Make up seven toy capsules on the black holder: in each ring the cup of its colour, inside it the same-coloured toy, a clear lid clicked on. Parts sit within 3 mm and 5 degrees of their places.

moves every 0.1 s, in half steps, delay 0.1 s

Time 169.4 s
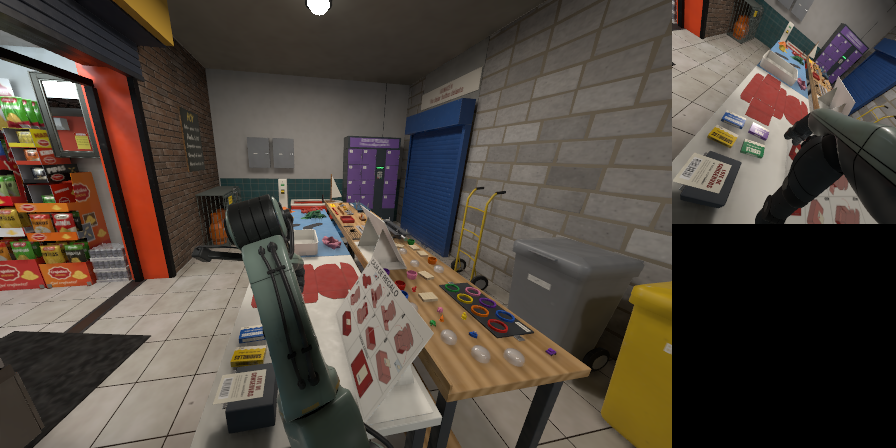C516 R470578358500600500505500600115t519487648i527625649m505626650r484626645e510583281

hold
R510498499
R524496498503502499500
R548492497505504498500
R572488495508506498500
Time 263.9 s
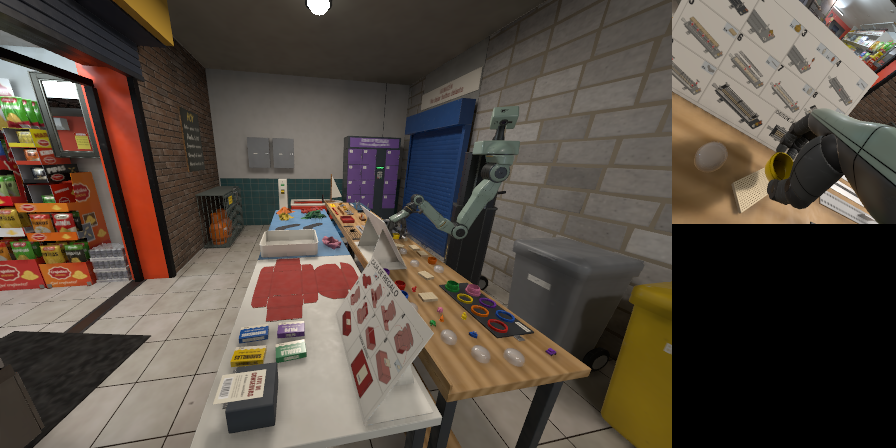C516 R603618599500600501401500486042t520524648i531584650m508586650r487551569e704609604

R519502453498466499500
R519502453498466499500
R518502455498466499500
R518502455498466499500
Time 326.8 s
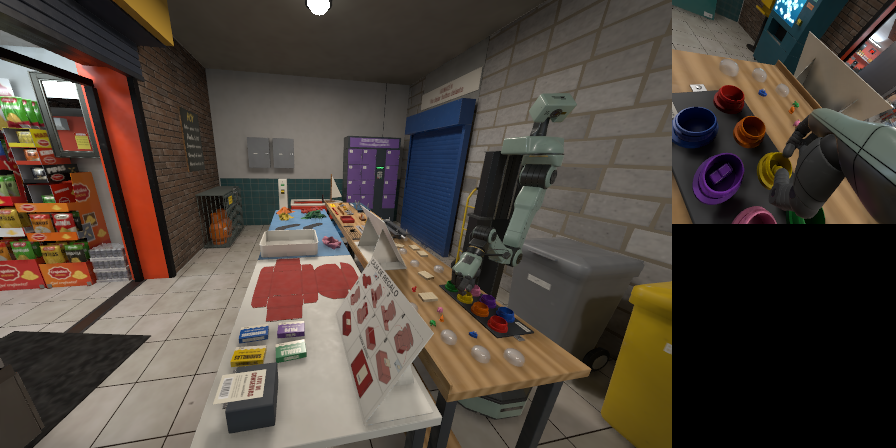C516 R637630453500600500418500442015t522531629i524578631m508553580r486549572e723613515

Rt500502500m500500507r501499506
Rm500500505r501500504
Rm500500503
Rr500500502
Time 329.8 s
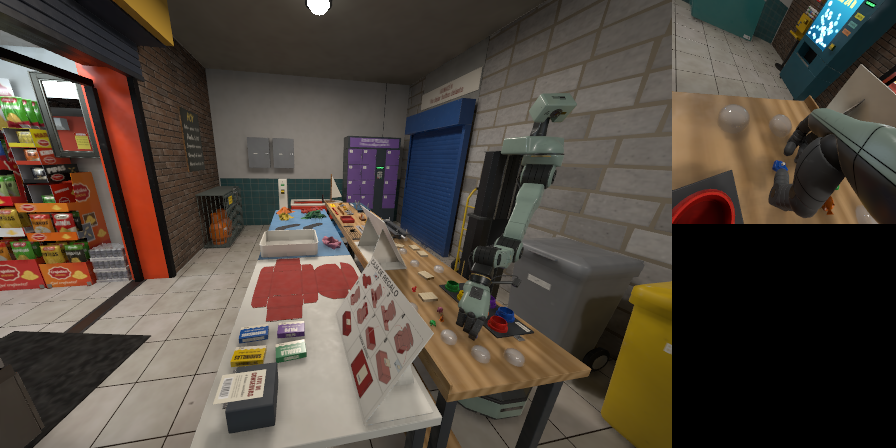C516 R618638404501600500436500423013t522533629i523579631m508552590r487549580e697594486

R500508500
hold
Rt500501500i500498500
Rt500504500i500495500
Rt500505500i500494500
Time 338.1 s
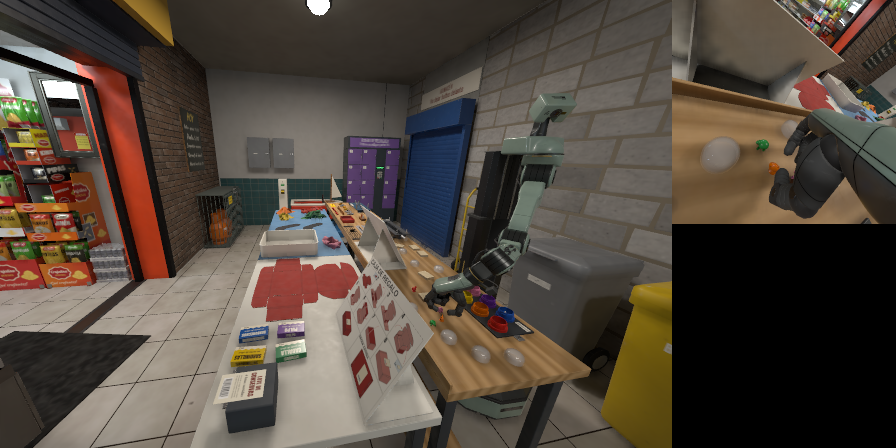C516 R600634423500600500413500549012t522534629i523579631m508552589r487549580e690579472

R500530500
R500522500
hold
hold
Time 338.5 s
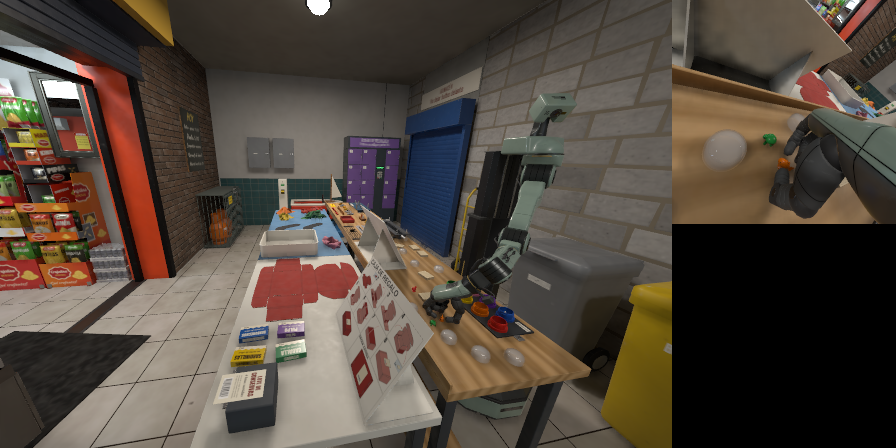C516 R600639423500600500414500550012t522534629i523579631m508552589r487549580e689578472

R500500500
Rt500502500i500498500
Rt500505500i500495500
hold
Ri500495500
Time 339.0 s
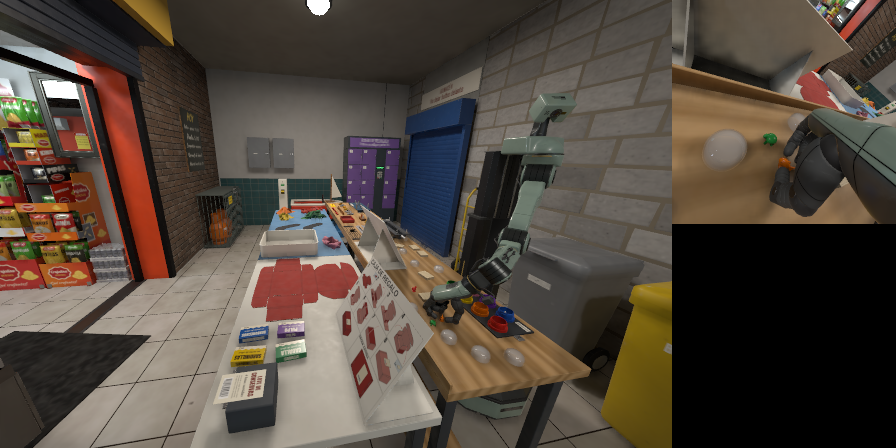C516 R600639423500600500413500550007t522538629i524575631m508552589r487549580e689578472

Ri500495500
Ri500495500
Rt500501500i501495500
Rt500502500i500495500
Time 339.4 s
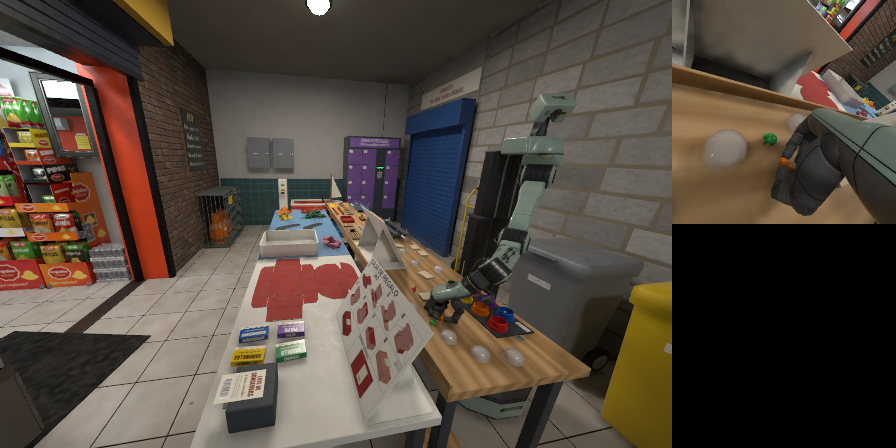C516 R600639423500600500413500550002t522539629i524570631m508552589r487549580e689578472

Rt500504500i500495500
Rt500500499i500499500
Rt501502498i501498498m500500499r500500499
Rt501503498i501496497m500500496r500500496
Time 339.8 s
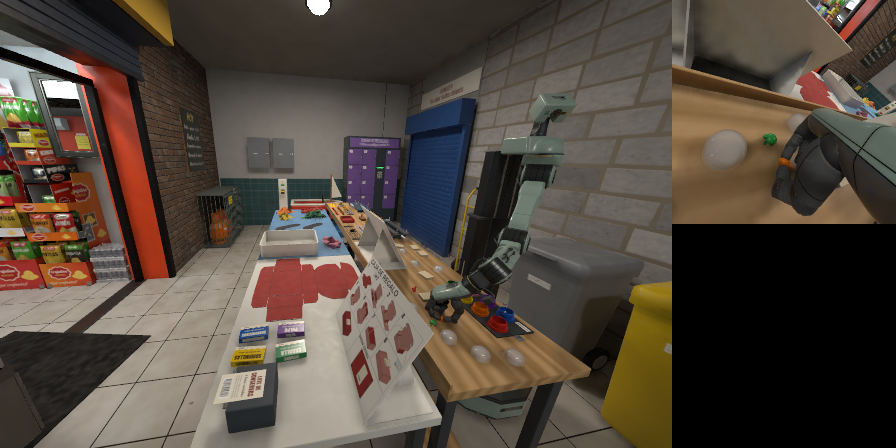C516 R600639423500600500413500550001t522540629i525568631m508552589r487549580e689578472

hold
Rt500505499m500500496r500500496
Rm500500496r500500497
Rm500500496r500500497
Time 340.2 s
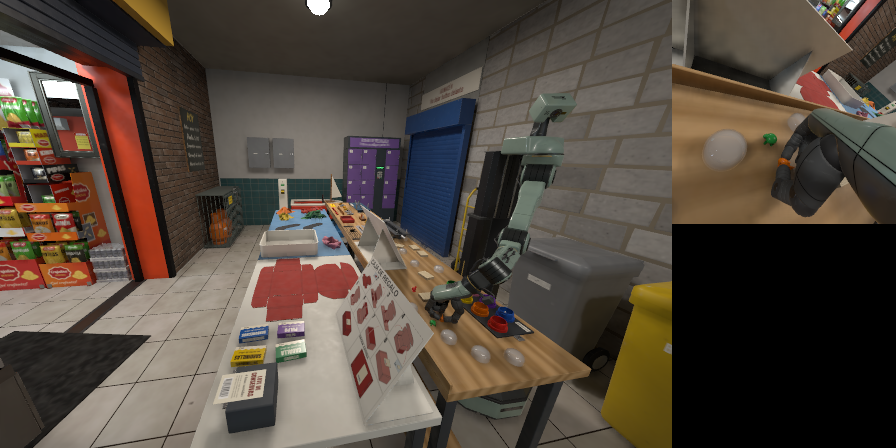C516 R600639423500600500413500550001t522540629i525568631m508552584r487549575e689578472

Rt501504498m500500496r500500497
R500498500m500500496r500501497
R500484500
R504468500500498500500m500501498r500501498
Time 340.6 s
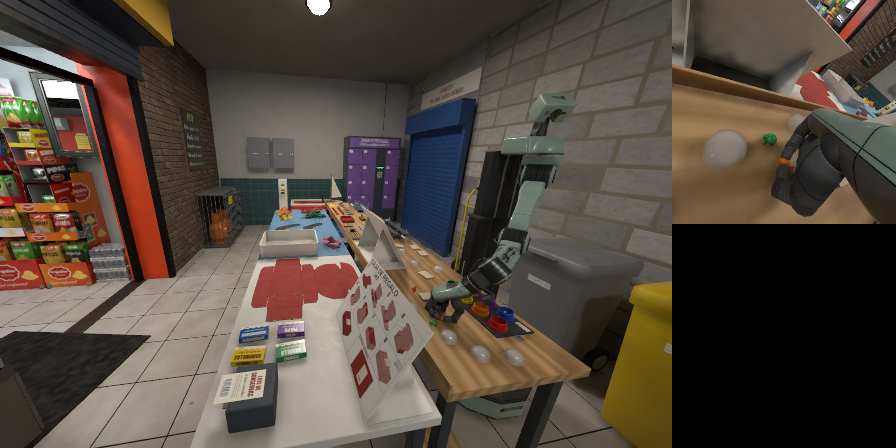C516 R600638423500600500413500550001t522540629i525568631m508552579r487550571e689578472

R516454504500492500500
R530448508500486500500m500501499r500501498
R542460510500480500500
R555482512500472500500
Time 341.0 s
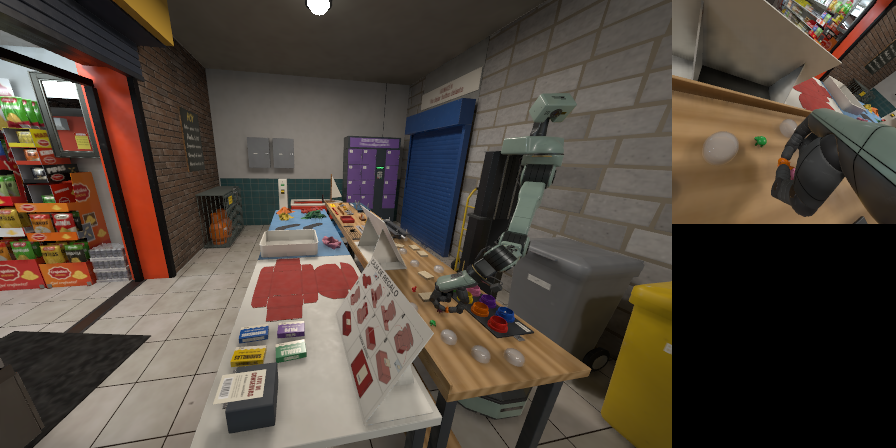C516 R606628424499600500409500541001t522540629i525568631m508554578r487551569e695586476

R565496516501468498500
R569500516501468498500
R571500517500466500500
R573502518501466498500
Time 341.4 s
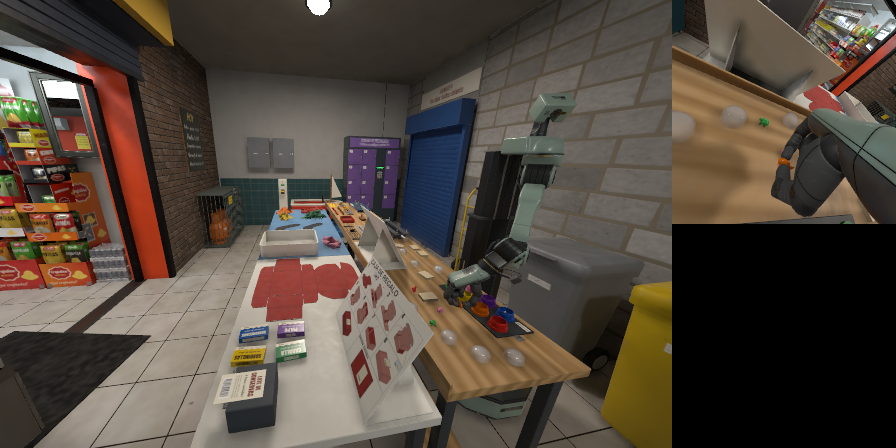C516 R620627428499600500401499517001t522540629i525568631m508554578r487551569e707599487

R571502517501466498500
R569502516501466498500
R563502515501468498500
R552504513501474498500
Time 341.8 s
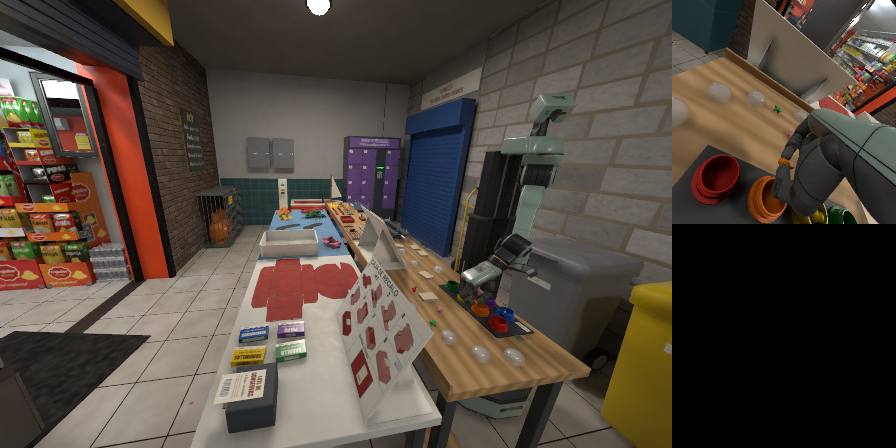C516 R635627432499600500400499492001t522540629i525568631m508554578r487551569e717607497

R538510510499482497500
R520516505499490497500
R509516500
R503510499
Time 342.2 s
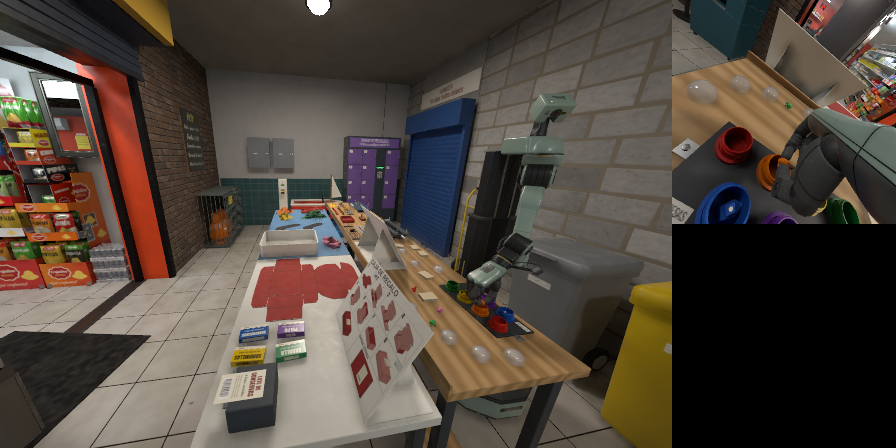C516 R641630433500600500401500483001t522540629i525568631m508554578r487551569e721610501

hold
hold
Ri500497499
Rt500501500i500499500
Rt500499500i500501500
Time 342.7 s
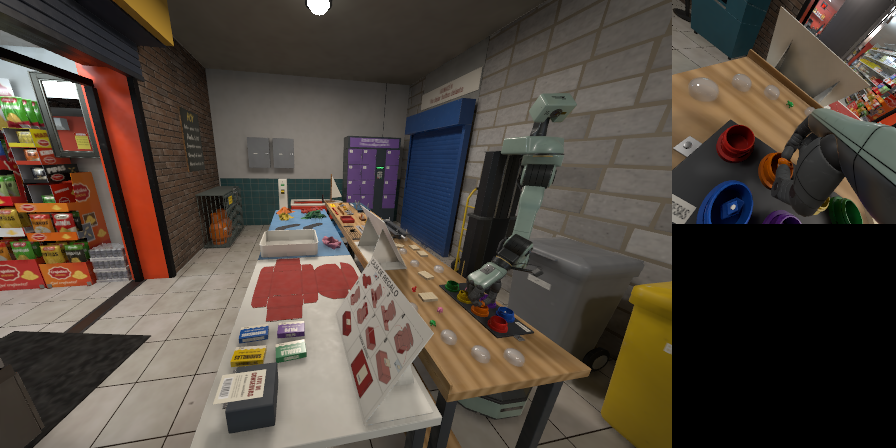C516 R641630433500600500401500483001t522540629i524568631m508554578r487551569e721610501

hold
Rt500498500i500502500
Rt500497500i500504500m500499502r500499502
Rt500495500i499508500m500499506r500498506
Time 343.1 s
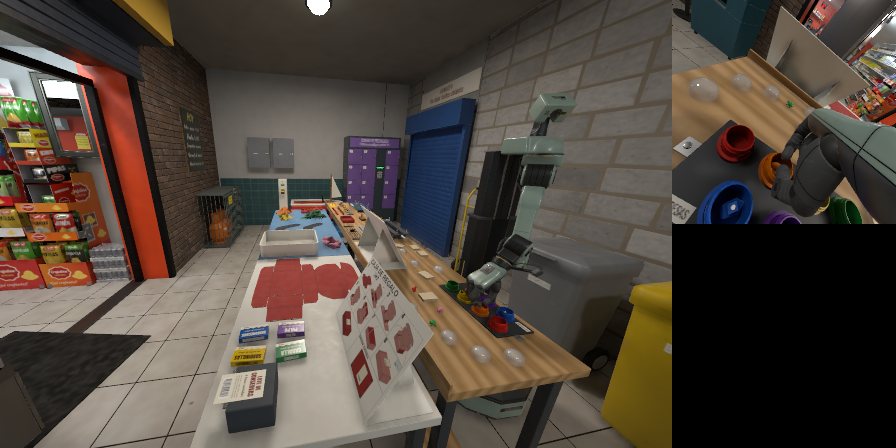C516 R641630433500600500401500483003t522539629i525569631m508554578r487551569e721610501

Rm500499508r500499507
Rt500498500m500500507r500499507
Rm500500506r500499505
Rt500501500
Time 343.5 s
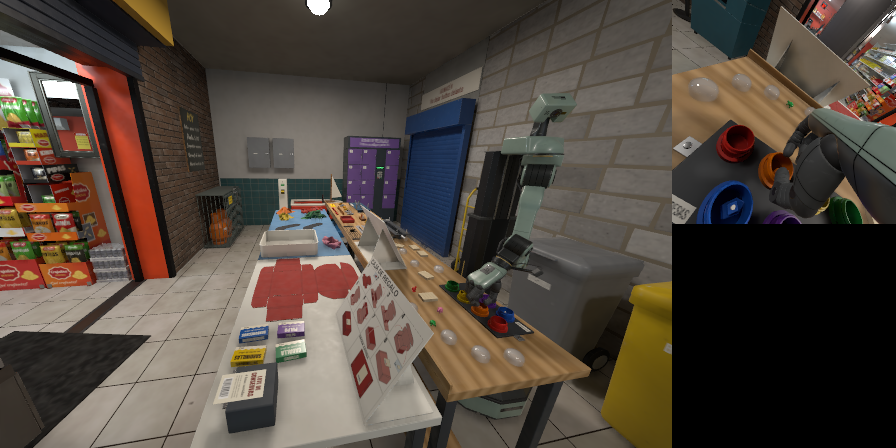C516 R641630433500600500401500483010t522535629i524576631m508552586r487549577e721610501

Rr500500502
hold
hold
R497486501t500497500i499503500
R489472499t500496500i499504500
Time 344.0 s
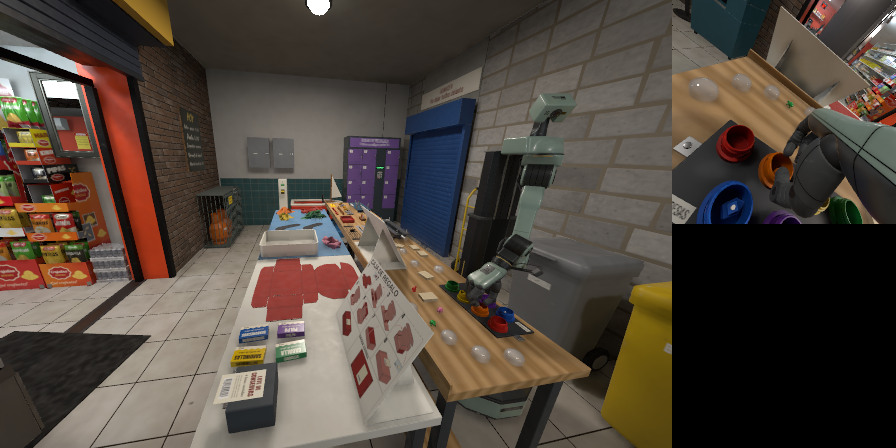C516 R641629433500600500401500483010t522535629i523577631m508552589r487549580e721609501

R468470491500504500500
R444478485500508500500
R422486479500512500500
R412496478500514500500
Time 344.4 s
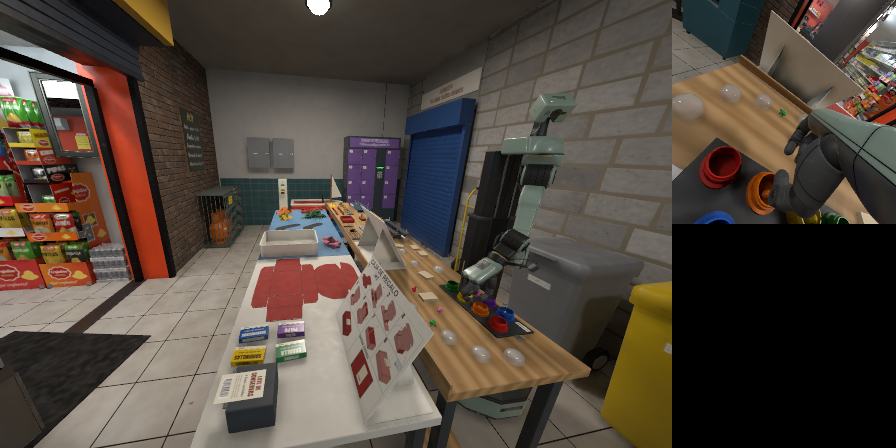C516 R629624430501600500401501489015t522532629i523581631m508552589r487549580e712604494

R407498478501514503500
R408498476501514503500
R408498476499514502500
R408500476499514502500
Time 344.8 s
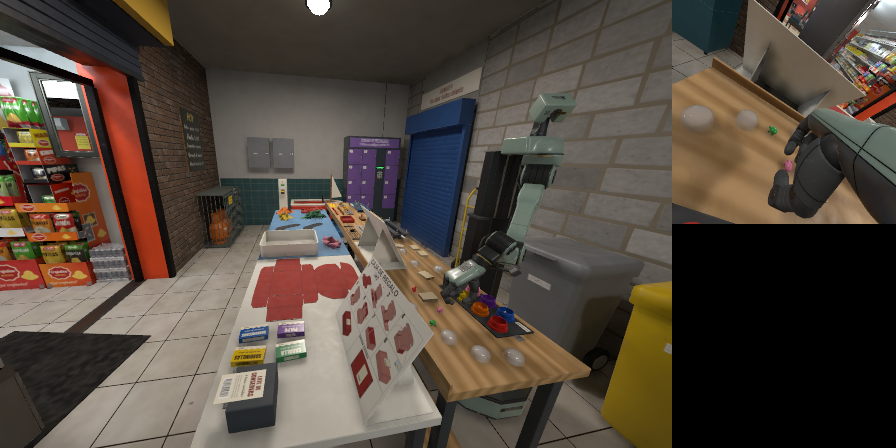C516 R609624424501600500400501499015t522532629i523581631m508552589r487549580e698593484

R418500479499512502500
R429498483498510503500
R450498488498508503500
R468500491499506502500
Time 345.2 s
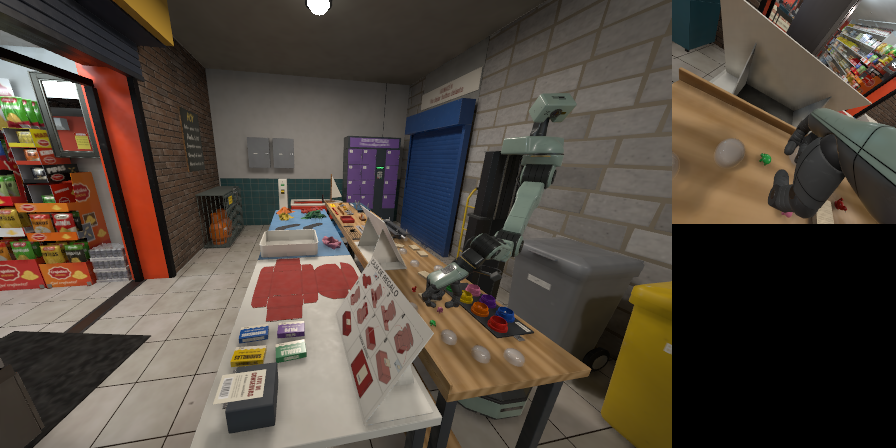C516 R593624420501600500400501507015t522532629i523581631m508552589r487549580e687581478

R487500495
R497498498
hold
hold
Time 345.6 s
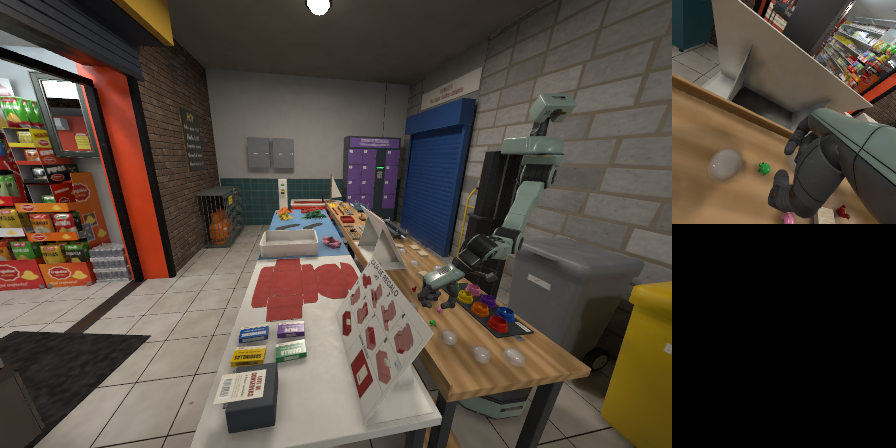C516 R591624419501600500400501509015t522532629i523581631m508552589r487549580e686580477

R497518498
R493536496
R491552495
R491558492
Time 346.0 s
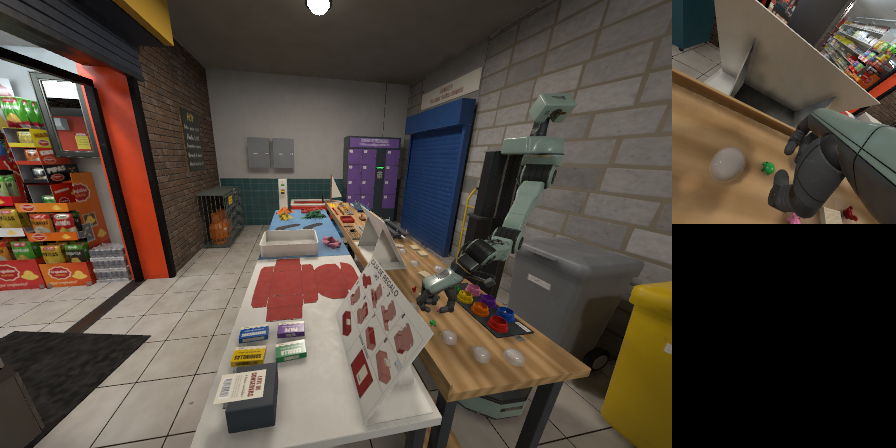C516 R590631419501600500400501508015t522532629i523581631m508552589r487549580e685579477

R494550494
R497534498
R500518500499500502500
hold
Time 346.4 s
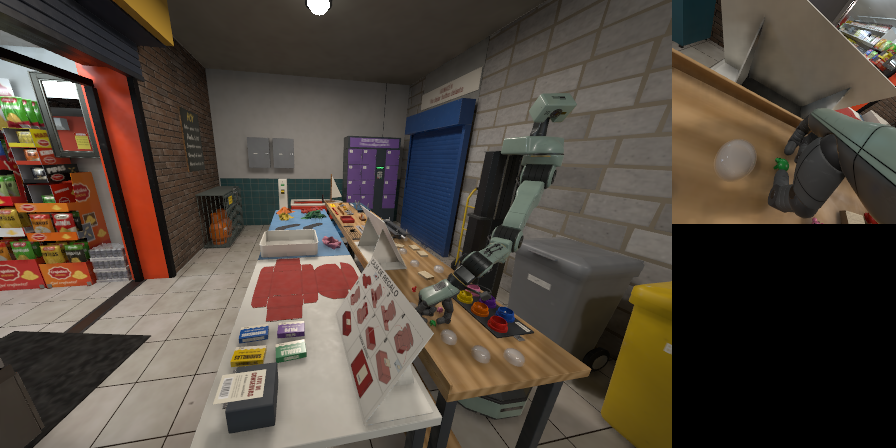C516 R589639418501600500400501509015t522532629i523581631m508552589r487549580e685577476

hold
Rt500502500i500498500
Rt500505500i501494500
hold
Ri501494500
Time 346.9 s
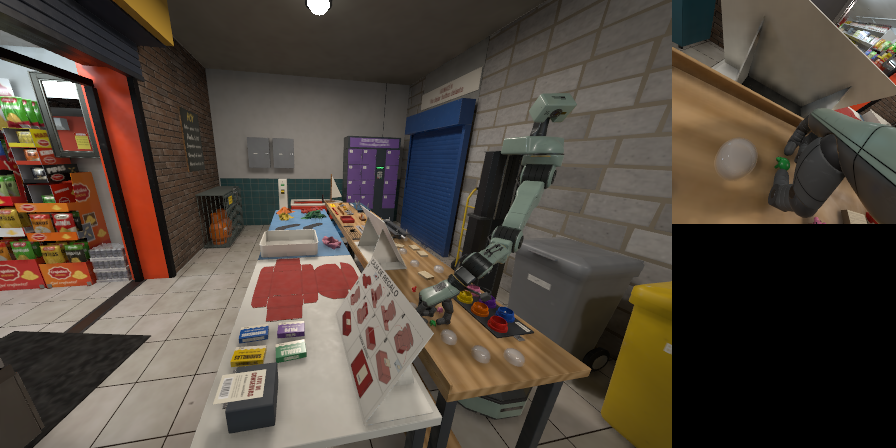C516 R589639418500600500400500509011t522535629i523577631m508552589r487549580e685578476

Rt500502500i501494500
Ri500494500
Rt500497500i500499499
Rt500500499i500498498m500500499r500500499
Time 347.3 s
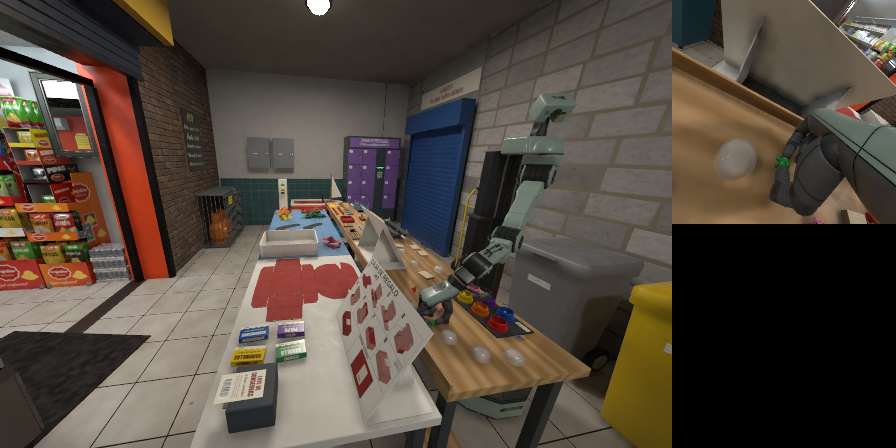C516 R589639418500600500400500509006t522536629i524571632m508552589r487549580e685578476

Rt501502498i501498498m500500496r500500496
hold
Rt500504499i500497499m500500496r500500496
Rm500500496r500500497
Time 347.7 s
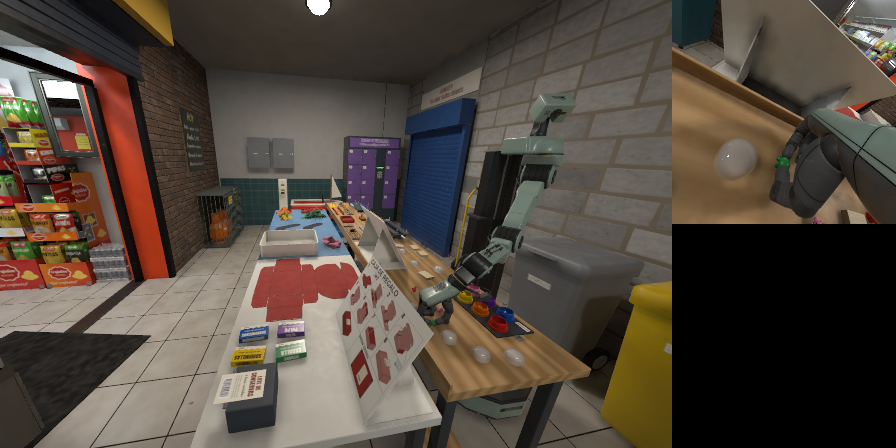C516 R589639418500600500400500509006t523537628i525571630m508552585r487549576e685578476

Ri500496499m500500496r500500497
R500496500m500500496r500500497
R502482501t501504499i501496499m500500496r500501497
R504468505
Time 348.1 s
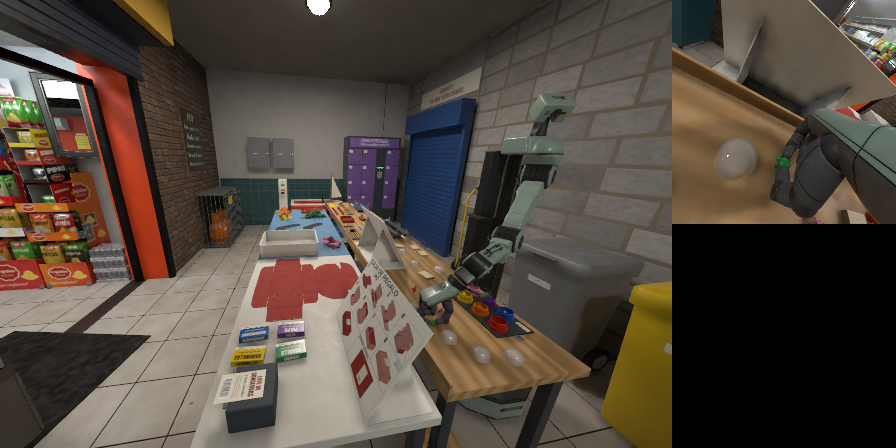C516 R589638418500600500400500509005t522537628i524571631m508552581r487549572e685578476

R514456517500496500500
R523450529500492500500m500501499r500501498
R533462539500488500500
R542480549501486498500
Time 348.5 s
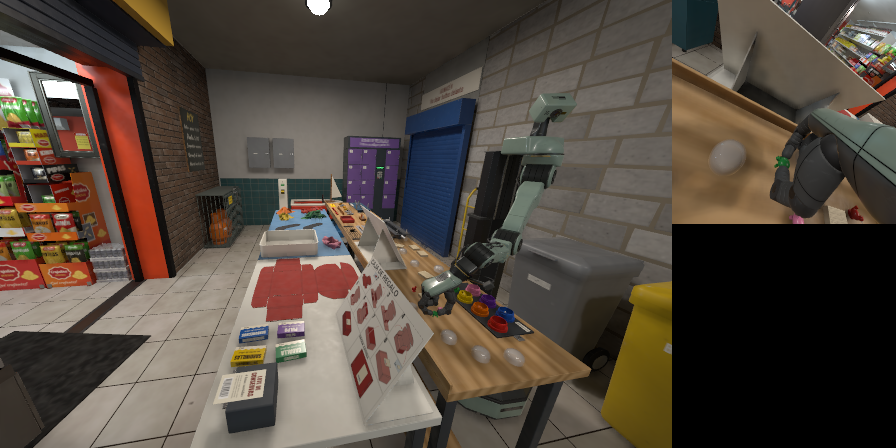C516 R593628422499600499400499504005t523537629i525571631m508553578r487550570e690586482

R547494556501486498500
R552498563501482498500
R558500572501480498500
R563502579501480498500
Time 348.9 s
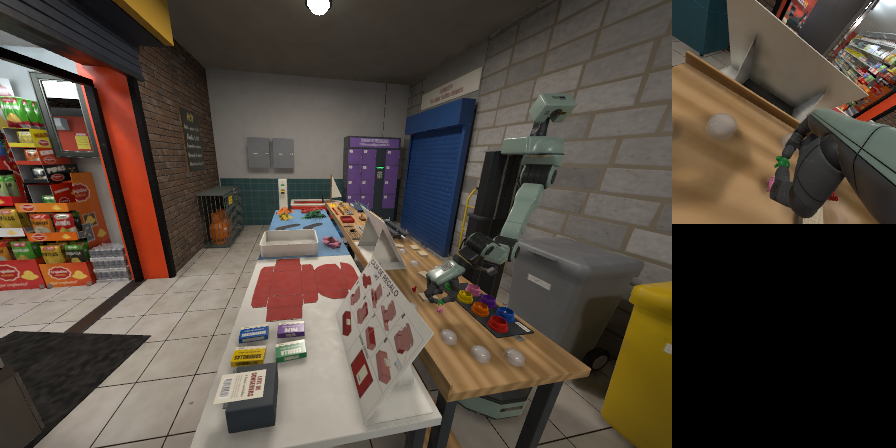C516 R603627435499600499400499492005t523537629i525571631m508553578r487550569e700599494

R565502580501478498500
R567502581501478498500
R565502580501478498500
R565502580502478497500
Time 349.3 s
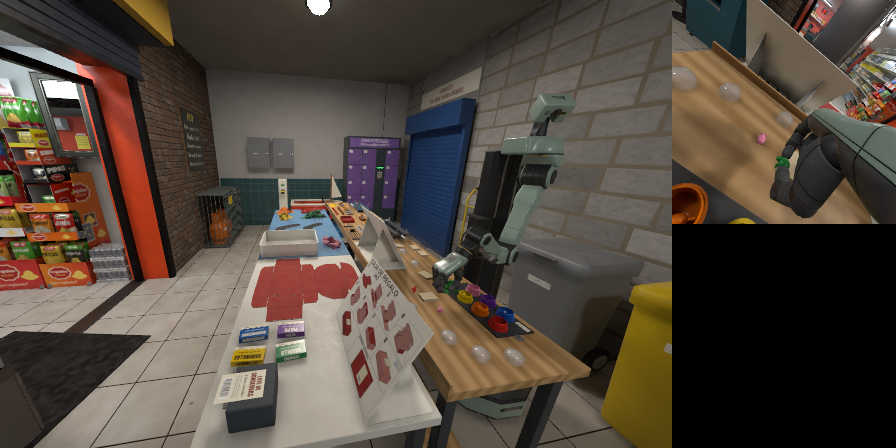C516 R617627453499600499403499476005t523537629i525571631m508553578r487550569e713609508

R565502580502478497500
R558504572501480498500
R546506558501484498500
R530512537501490498500
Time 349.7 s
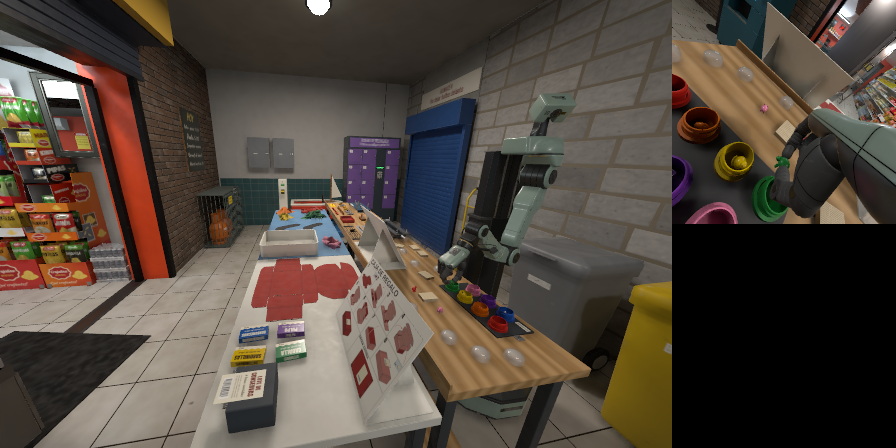C516 R630627470499600499408499461005t523537629i525571631m508553578r487550569e725614519

R514518519
R506518506501498498500
R502508501
R502502501501500498500
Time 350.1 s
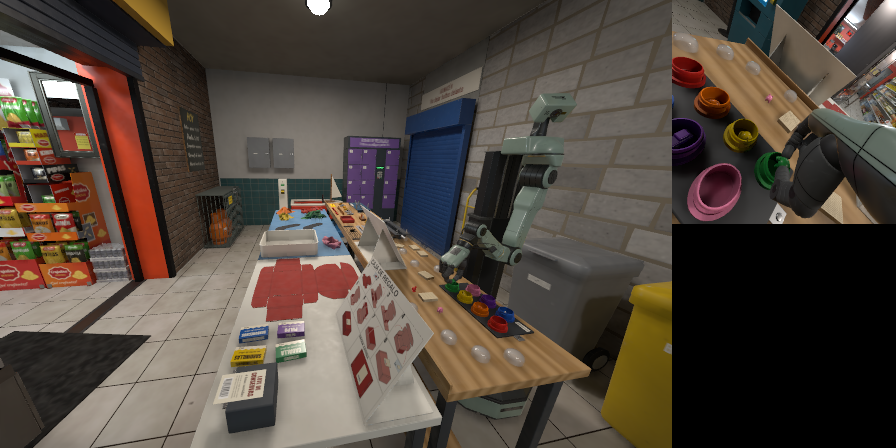C516 R633630473499600500409499458005t523537629i525571631m508553578r487550569e728615521

hold
Rt500503498
Rt500502499i500498499
Rt500499500i500500501
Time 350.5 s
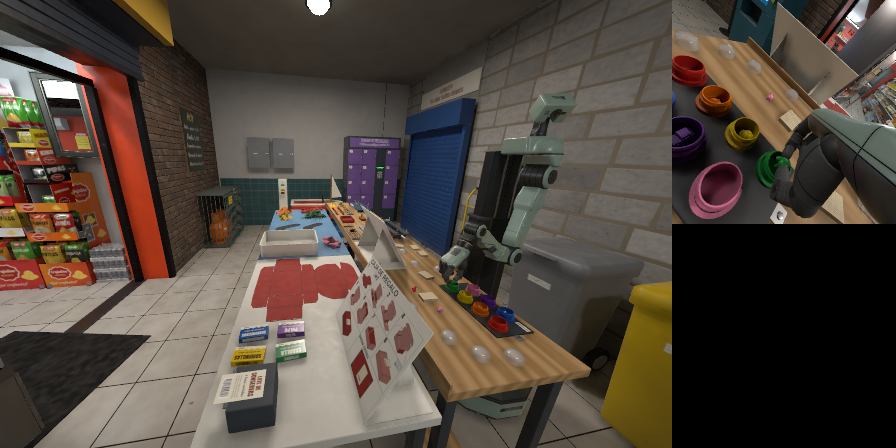C516 R633630474500600500409500458005t523537628i525571631m508553578r487550569e727615521

Ri500501500
Rt500499500
Rt500499500i500501499
Rt500498500i500502500
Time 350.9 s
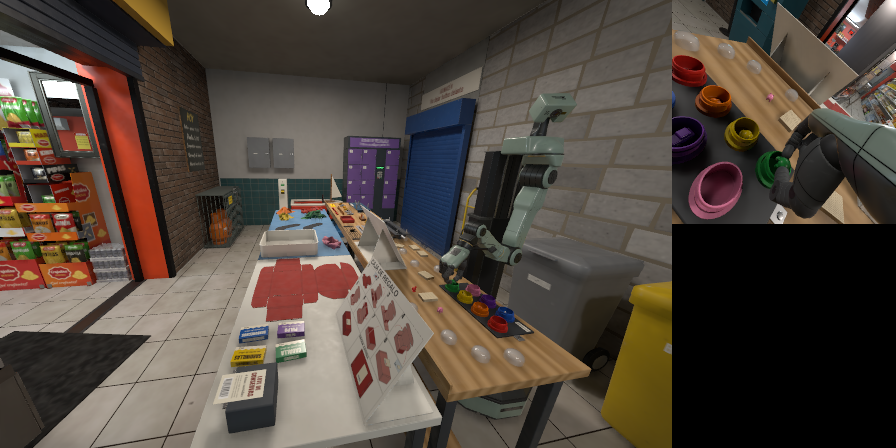C516 R633630474500600500409500458007t523536629i524572631m508553578r487550569e727615521

Rt500494501i499506499m500500501r500500501
Rt500493501i499509500m500499506r500499505
Rt500497500m500499508r500499507
Ri499504500m500499508r500499507
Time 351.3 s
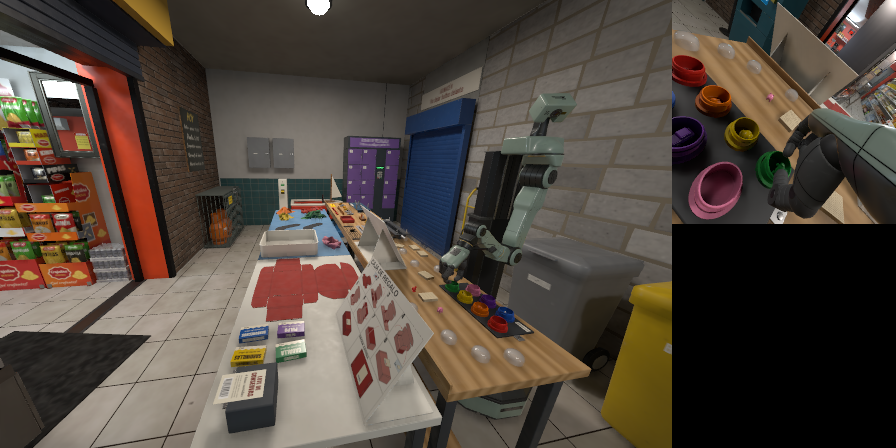C516 R633630474500600500409500458017t523530630i523579631m508553581r487550572e727615521

Rt500502499m500500506r500499505
Rr500499504
hold
hold
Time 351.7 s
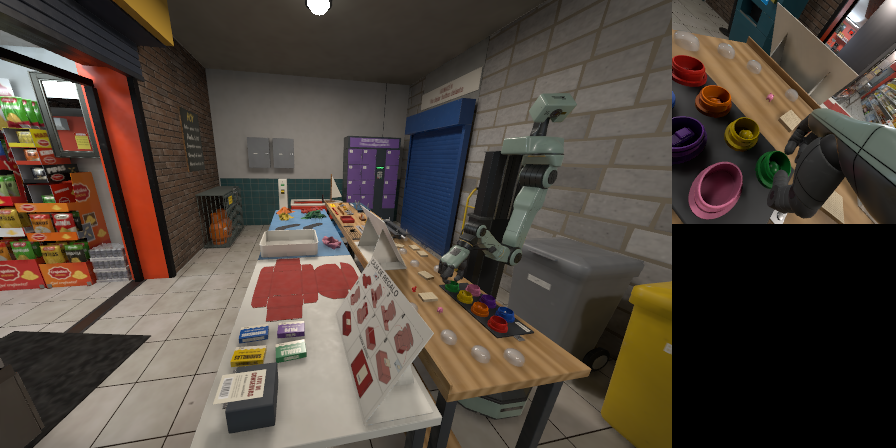C516 R633630474500600500409500458017t523531629i523581631m508552589r487548579e727615521

R498482499500502500500t500502500i500499500m500500501
R494466494500506500500i501497499m499500500r500500499
R486468483500516500500t500501500i500499500m500500501r499500500
R482480471500526500500
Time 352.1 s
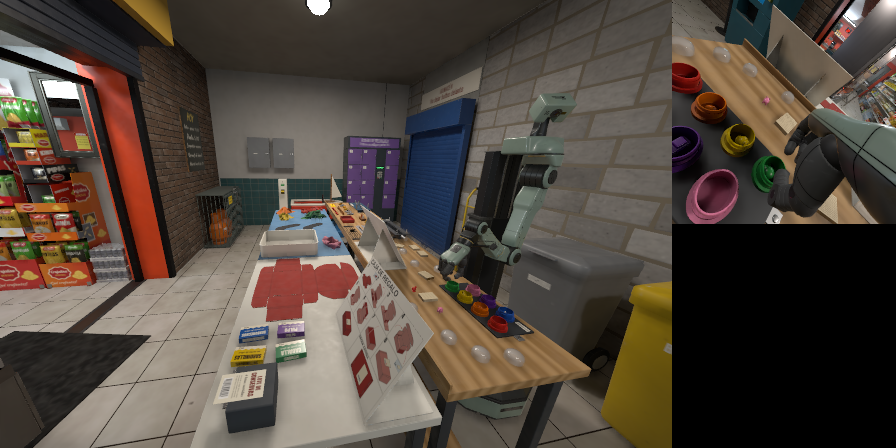C516 R632625472500600500407500464014t523533629i523580630m508552589r487548579e724614518

R477490464500534500500r500500501
R475498463500536500500
R475500463500536500500
R475498463502536501500
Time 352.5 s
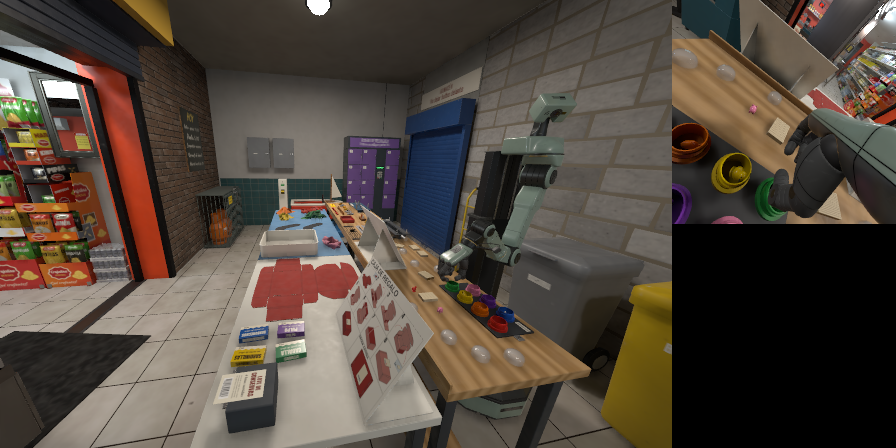C516 R626624464501600500401500490014t522533629i523580631m508552590r487548580e718611511

R475498463502536501500
R475500463500536500500
R473500462499536502500
R473500462499538502500
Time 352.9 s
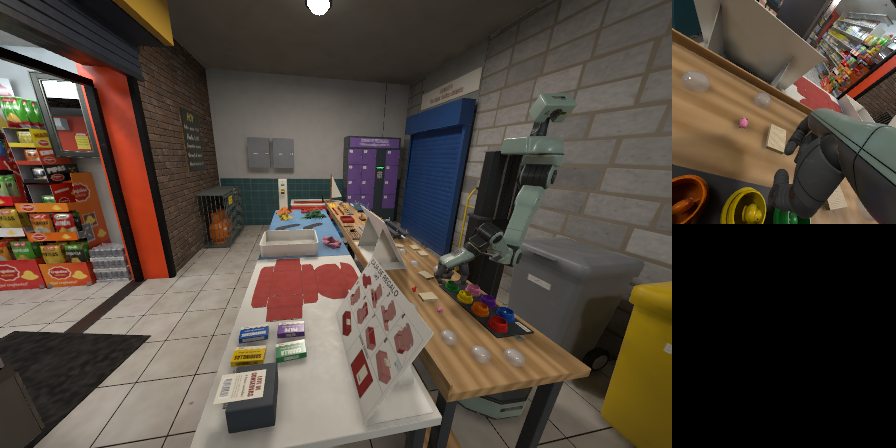C516 R621624455500600500402500518015t522532629i523580631m508552590r487548580e711607501

R474500465500538500500
R475498463502536501500
R475498463502534501500
R475500463500536500500
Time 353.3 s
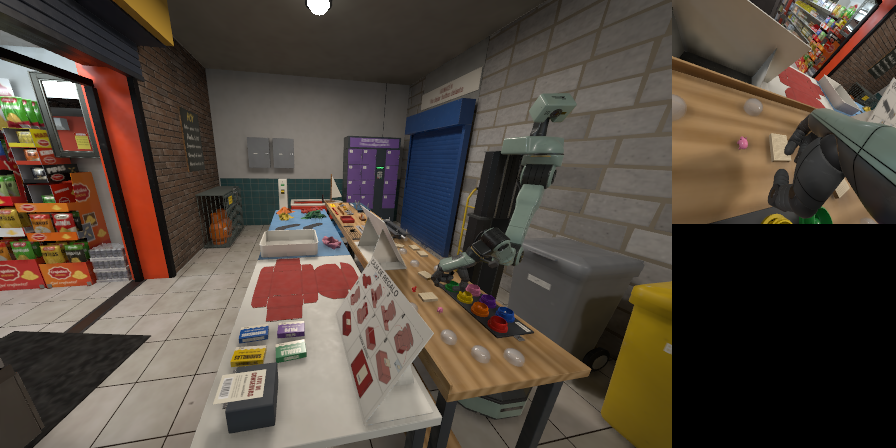C516 R615624447500600500411500545015t522532629i523580631m508552590r487548580e703599491

R475498463500536500500
R475498463500536500500
R476500466500534500500
R478500469499530502500
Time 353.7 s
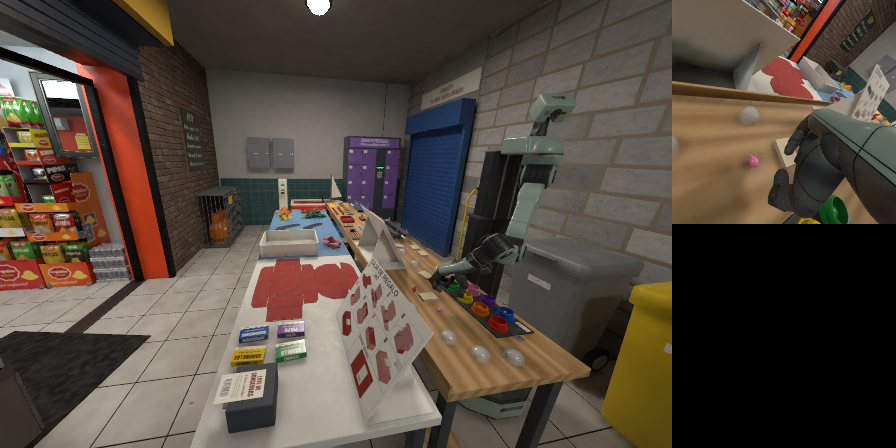C516 R610624439500600500427500568015t522532629i523580631m508552590r487548580e695588479

R483498477499522502500
R490498485500514500500
hold
R500498500500502500500
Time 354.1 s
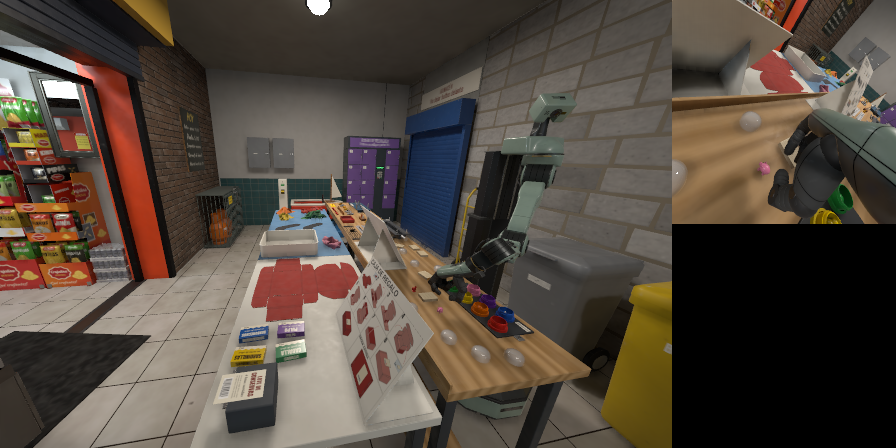C516 R607624435500600500436500576015t522532629i523580631m508552590r487548580e691581474

hold
hold
R496518500500504500500
R491536500500508500500
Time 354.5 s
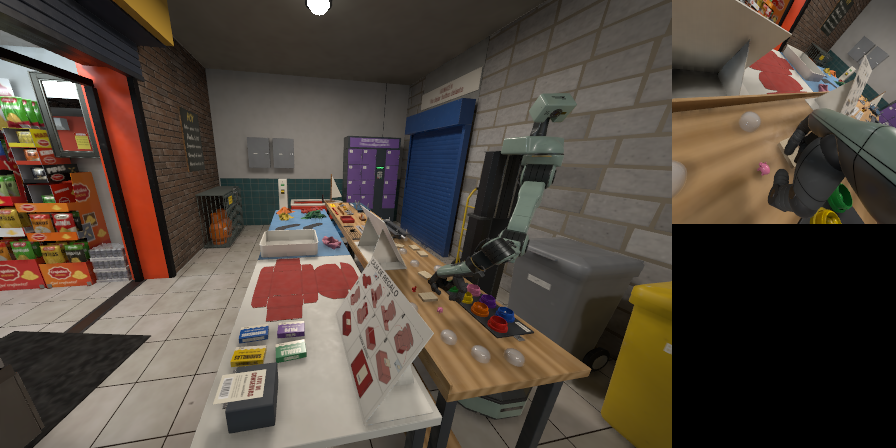C516 R607625435500600500437500578015t522532629i523580631m508552590r487548580e690581474

R488548500500510500500
R488554500499510502500
R493548501499508502500
R497534501
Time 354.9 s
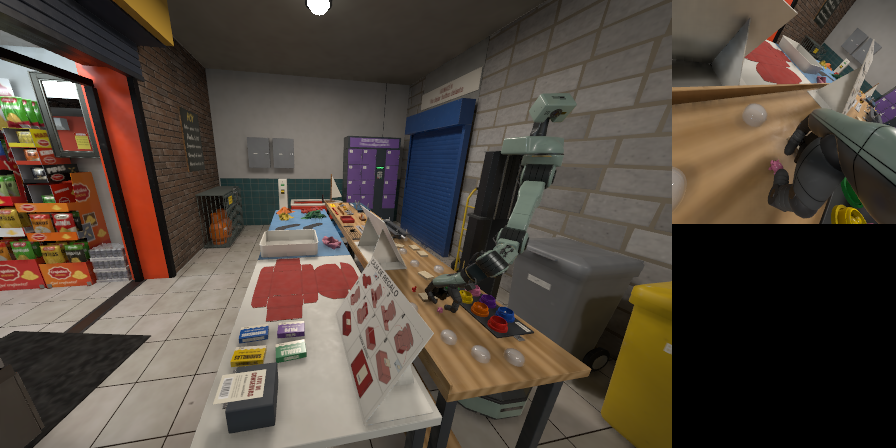C516 R604636436500600500443500582015t522532629i523580631m508552590r487548580e688577472

R500516500
hold
hold
Rt500502500i500498500
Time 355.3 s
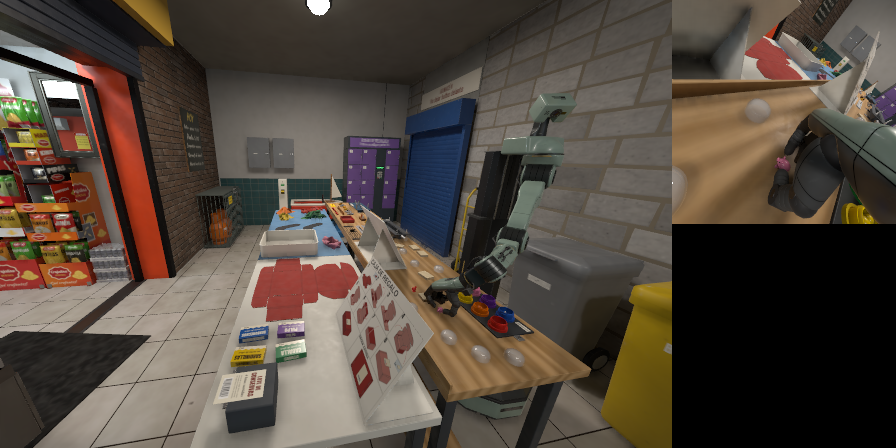C516 R604638436499600500443500582015t522532629i523580631m508552590r487548580e688577472

Rt500505500i501495500
Ri501495500
Ri501495500
Ri501495500
Ri500495500
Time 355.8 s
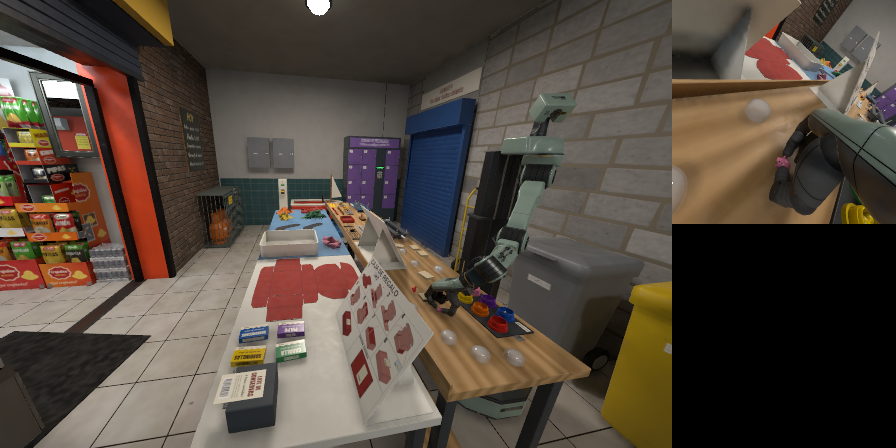C516 R604638435499600500443500582007t523537629i524574631m508552590r487548580e688577472

Rt500502500i500495500
Rt500503500i500495500
Rt500499500i500499500
Rt500501499i500498498m500500498r500500498
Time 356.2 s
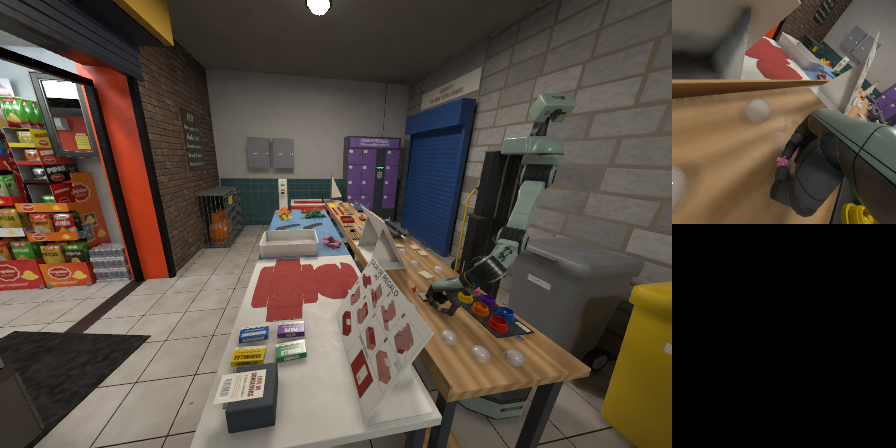C516 R604638436499600500443500582003t522538629i524570631m508552590r487548580e688577472

Rt500502498i501497497m500499496r500500496
hold
Rt500504499i500497499m500500496r500500496
Rm500500496r500500497
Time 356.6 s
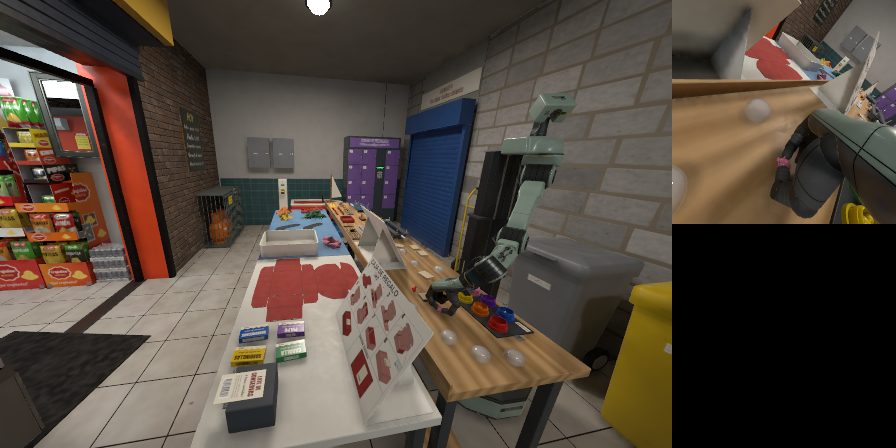C516 R604638435499600500443500582003t522538628i525569630m508551586r487548576e688577472

Rm500500496r500500497
R500498500t501504499i501496499m500500496r500500497
R502482501
R503466502500498500500m500501497r500501497
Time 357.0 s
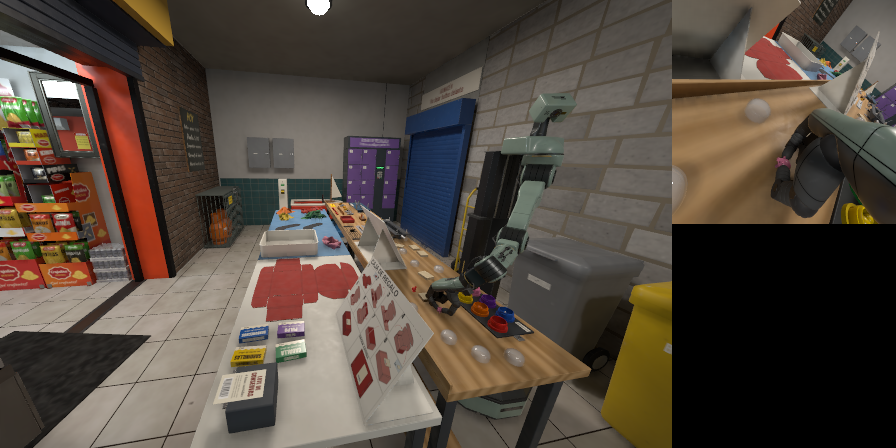C516 R604638436500600500443500582002t522539629i524569631m508552581r487548572e688578473

R514458508500492500500
R526456515500486500500
R532462520501484498500m500501499r500502499
R541476525501480498500
